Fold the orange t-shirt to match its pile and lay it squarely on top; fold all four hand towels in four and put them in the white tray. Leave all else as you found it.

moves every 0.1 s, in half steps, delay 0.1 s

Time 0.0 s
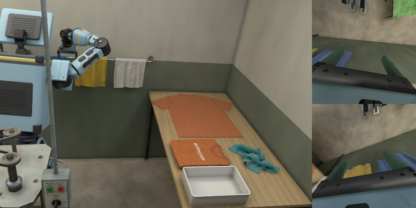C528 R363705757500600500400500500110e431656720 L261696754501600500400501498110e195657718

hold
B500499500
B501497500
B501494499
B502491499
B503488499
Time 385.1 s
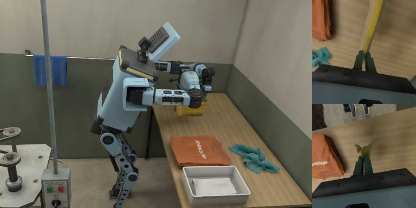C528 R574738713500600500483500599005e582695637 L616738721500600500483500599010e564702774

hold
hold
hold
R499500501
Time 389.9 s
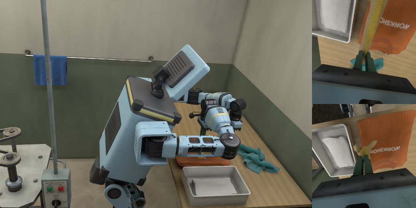C528 R597738594500600500479500598005e608695519 L639738603500600500480500598010e585702654

B501476501
B501478501
B501481501
B501483501
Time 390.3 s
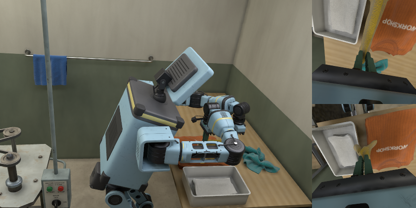C528 R599738585500600500479500598005e610695510 L641738594500600500479500598010e587702645

B501485501
B501487500
B500489500
B500492500
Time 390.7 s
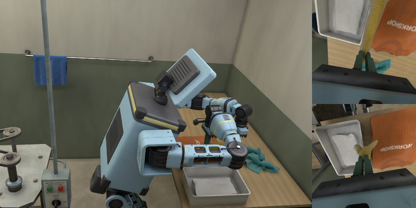C528 R600738579500600500479500598005e612695505 L642738589500600500479500598010e588702640

B500494501
hold
hold
hold
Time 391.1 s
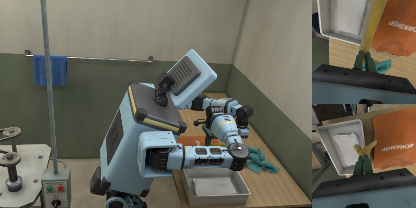C528 R600738578500600500479500598005e612695503 L643738588500600500479500598010e588702638

hold
hold
hold
R500500500 L500500500
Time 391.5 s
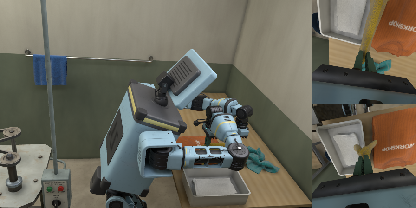C528 R600738578500600500479500598005e612695503 L642738588500600500479500598010e588702638

hold
hold
hold
hold
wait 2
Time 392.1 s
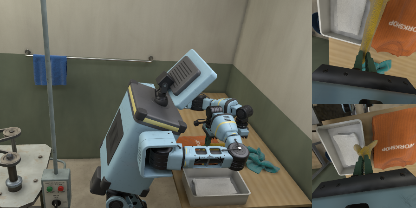C528 R600738578500600500479500598005e612695503 L642738588500600500479500598010e588702638

hold
hold
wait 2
R497500489497500500500 L498500487497500500500
R495500476493500499500 L497498475493500499500
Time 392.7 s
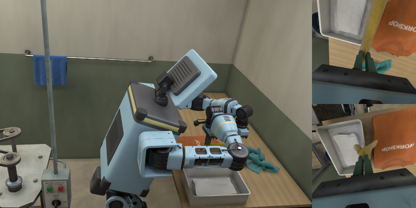C528 R600738578500600500479500598005e612695503 L642738588500600500479500598010e588702638

R492500465491500497500e500478483 L492498462491502497500
R491500455489502497500e498464476 L492500453489502497500
R491498446486502497500e498470473 L491500444486502497500
R489498442484502499500e497466472 L490498438483502497500
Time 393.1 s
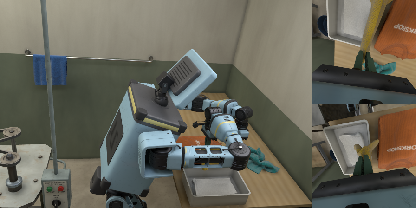C528 R599738570502600492480508598005e612689498 L641738579501600492480508598010e588703635

R490500438483502497500e495462470 L490498435483502497500
R493498438482502496500e494464472 L492498434483500497500
R496500438480502498500e494468472 L493498435482502496500
R498498439483502497500e490460476 L497496436482502496500
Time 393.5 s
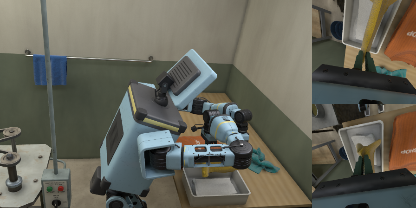C528 R597738557504598480481520596005e610682492 L639738565503598480481520596010e589706630

R500498439483502497500e487454476 L499498438482502496500
R502496441482502496500e487456476 L503498439483502495500
R506498442482500496500e488470480 L506498439482502496500
R510500443482500496500e488472480 L510498440482500496500
